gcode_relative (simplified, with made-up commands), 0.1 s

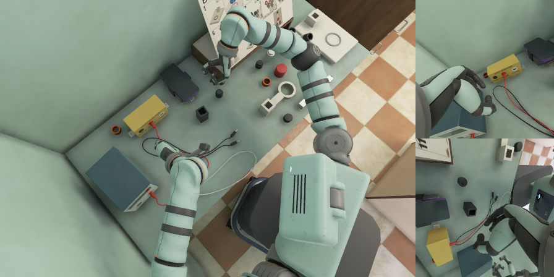R 608 -226 219, 59 58 -56, -75 13 -65, 12, tips 14 23 91, 14 57 92, 5 36 63. L 590 43 197, 8 -22 -97, -100 -1 -8, 11, tips 14 -22 90, 15 -55 91, 5 -36 62. Base. Camera 413 134 940, 12 -24 -96, -87 -49 1

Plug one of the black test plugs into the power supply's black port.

T1 G91 G1 X0.0 Y0.0 Z0.0 A0.0 B0.0 C0.0 S12.0
T2 G91 G1 X-15.8 Y-15.3 Z-8.4 A-1.5 B0.9 C-3.3 S11.2
